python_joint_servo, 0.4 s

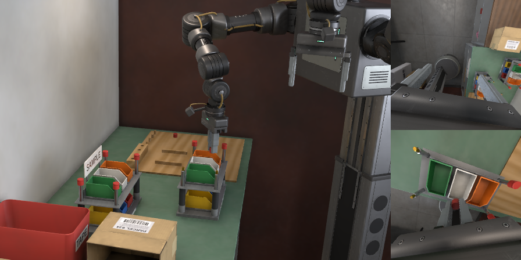R joints 84 14 -110 103 -70 -10 -2, 449 -108 204, 0 -1 -100, 1 -100 1, 18. L joints 152 49 -133 125 -76 35 -155, 400 370 545, 0 0 -100, 76 -65 0, 110. Torso joints 915. Base. Camera 1140 1410 840, -36 -87 -33, -93 37 4
right.servo_j([1.472, 0.244, -1.927, 1.802, -1.230, -0.174, -0.036])
right.gripper.move(0.018)
left.servo_j([2.652, 0.854, -2.325, 2.175, -1.334, 0.609, -2.714])
left.gripper.move(0.110)
torso.move(0.915)
base.move(0.000, 0.000, 0.000)

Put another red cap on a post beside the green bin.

right.servo_j([1.492, -0.002, -1.909, 1.540, -1.239, -0.069, -0.218])
right.gripper.move(0.000)
left.servo_j([2.651, 0.854, -2.325, 2.176, -1.332, 0.608, -2.712])
torso.move(0.916)
